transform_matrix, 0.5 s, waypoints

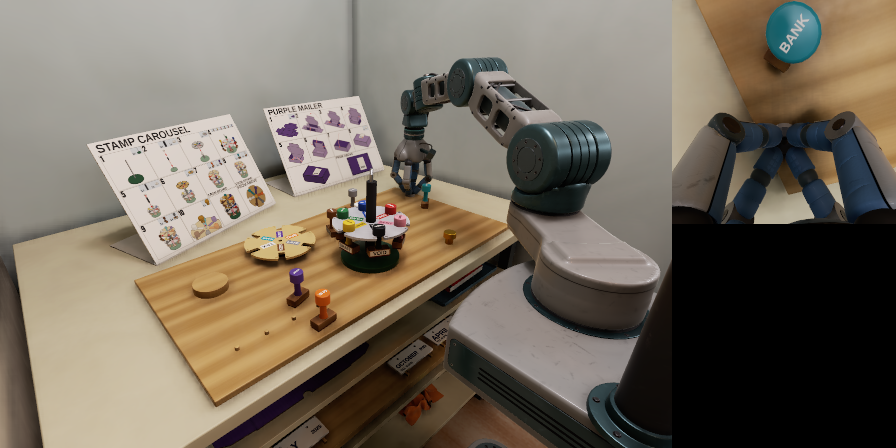R 675 -306 35, 0 0 -100, 88 48 0, 13, tips 0 -16 156, 17 0 155, 0 16 155, -15 0 155. Base. Camera -85 543 452, 73 -53 -43, -60 -80 -2
matrix: -0.482 0.876 0.004 0.675 0.876 0.482 -0.005 -0.306 -0.006 0.001 -1.000 0.035; gripper: 0.013; thumb: 0.000 -0.016 0.156; index: 0.017 0.000 0.155; middle: 0.000 0.016 0.155; ring: -0.015 0.000 0.155
base: 0.000 0.000 0.000

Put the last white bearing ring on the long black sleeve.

matrix: -0.483 0.876 0.001 0.659 0.876 0.483 0.004 -0.279 0.003 0.002 -1.000 0.085; gripper: 0.000; thumb: 0.000 -0.008 0.152; index: 0.005 0.000 0.150; middle: 0.000 0.004 0.149; ring: -0.003 0.000 0.149
